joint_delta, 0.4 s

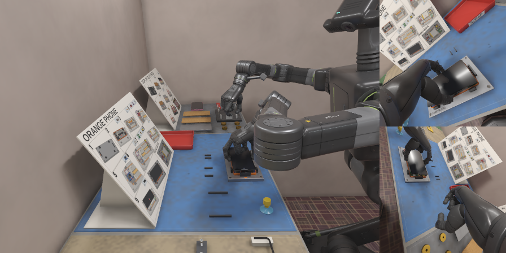R joints 95 57 -74 114 93 -65 0, 479 -158 107, 0 0 -100, 55 83 0, 15, tips 17 26 107, 17 68 108, 6 44 74, -10 40 66, -21 39 59. L joints 98 33 -92 130 52 -101 106, 430 88 40, 0 0 -100, -98 -21 0, 70, tips 15 -4 125, 24 -89 125, 7 -90 125, -10 -42 56, -22 -42 51. Torso joints 180. Base. Camera 400 875 470, 25 -90 -37, -97 -25 -5

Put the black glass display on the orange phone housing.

R500500500500500500500501t500500500i499500501m500500500r500500500l500500500 L498497500499498500501485t501484500i500509500m500506499r500500500l500500500 B500500500
